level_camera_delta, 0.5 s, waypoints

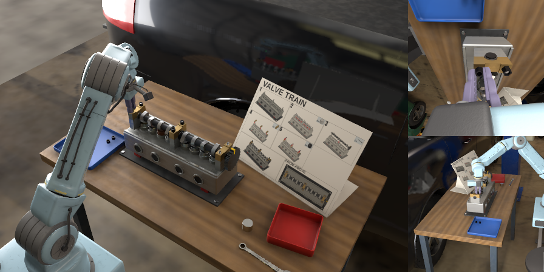R -255 836 1148, 1 100 0, 37 0 93, 12. Base. Camera 1030, 0 64 77, 100 0 0

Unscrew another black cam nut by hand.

R503499501500430500488 B500501500
